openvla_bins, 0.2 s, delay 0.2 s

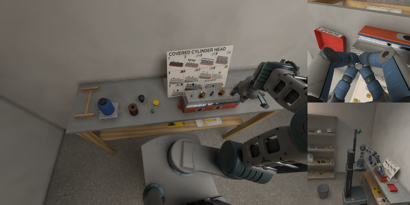R 493 -48 648, 37 20 91, -80 -43 42, 9, tips 0 -14 156, 15 0 157, 0 14 157, -14 0 157. Base. Head -10 58. Camera 697, 0 -53 -85

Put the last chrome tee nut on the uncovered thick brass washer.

108 115 129 102 97 103 0 128 128 128 128 128 128 128 128 128 128 128 128 128 128 128 128 128
